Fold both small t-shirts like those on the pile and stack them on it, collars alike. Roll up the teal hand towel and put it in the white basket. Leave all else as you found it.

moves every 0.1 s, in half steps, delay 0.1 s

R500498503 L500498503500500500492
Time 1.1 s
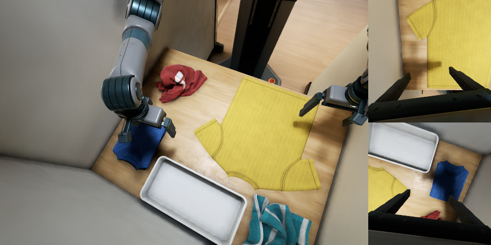C569 R454656301500600500405500532128e453611383 L600675310500600500405500532128e646636376

L488502516e504498498
L465510538500502500491e514496498
L444516558500504500500e524492496
L433520572500506500492e526490493
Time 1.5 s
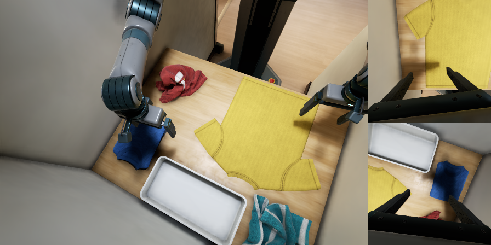C569 R454656301500600500405500532128e453611383 L598675313500600500405500532111e647635376

L430522577500506500500e514494498
L427522580500506500492e491504511
L426522582502506501500e473514525
L424522580500506503492
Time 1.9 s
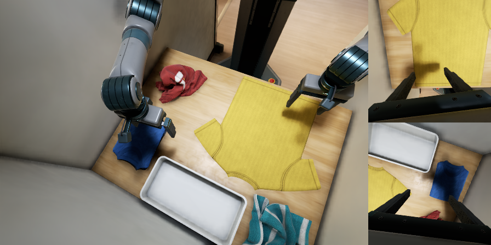C569 R454656301500600500405500532128e453611383 L587679324501600500406501535095e650635376

L424522580500506503500
L426522579499506502491
L426522579500506500500
L427522577500506500492
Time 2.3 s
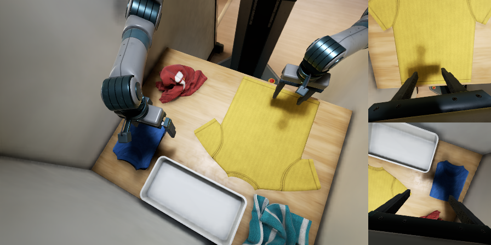C569 R454656301500600500405500532128e453611383 L575683336500600500407500538078e644638382

L426522579500506500500
L427522580500506500492
L427522580500506500500
L427522580500506500491
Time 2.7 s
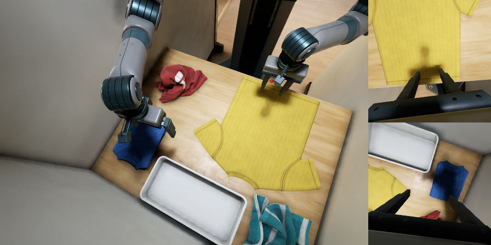C569 R454656301500600500405500532128e453611383 L564686348501600500409501541062e636640388

L427522577
L427522577500506503492
L427522577500506503500
L428522579500506503500
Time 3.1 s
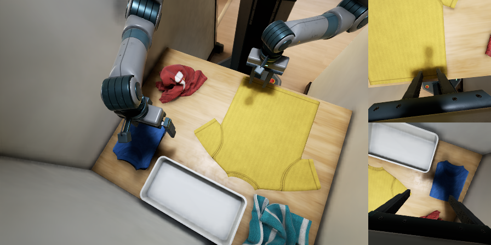C569 R454656301500600500405500532128e453611383 L553690359500600500410501543045e628642394

L441518566500504500500
L461510543
L481504521500502500500
hold
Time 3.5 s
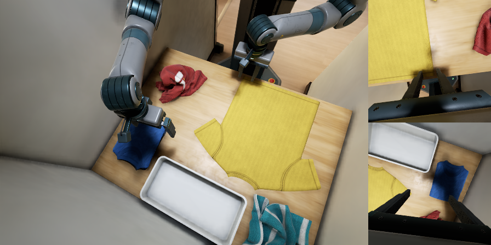C569 R454656301500600500405500532128e453611383 L544693368500600500411501545045e621642400

hold
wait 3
L503498502
L506498502
hold
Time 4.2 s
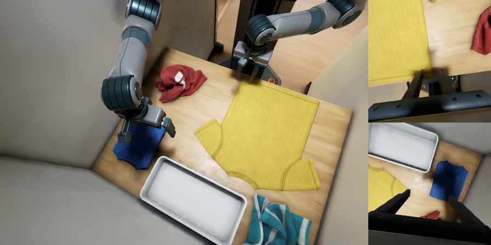C569 R454656301500600500405500532128e453611383 L543693369500600500411500546045e620642400

hold
hold
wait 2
R513510503
R533536506500504500500 L502498501
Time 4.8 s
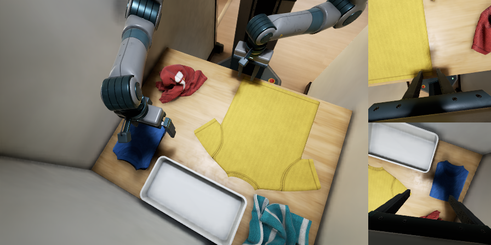C569 R454656301500600500405500532128e453611383 L544693369500600500411500546045e621642400

R566572513500508500500e553544516
R600608522500512500500e583566527
R628632534499516502500e607580538
R645640542499518502500e619582550
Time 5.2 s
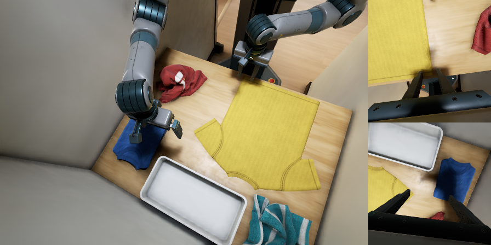C569 R459662302500600500406500534128e459616385 L544693369500600500411500546045e621642400

R645632548499518502500e619574552
R631610547500514500500e606560550
R602580539500510500500e582542538
R564548525498506499500
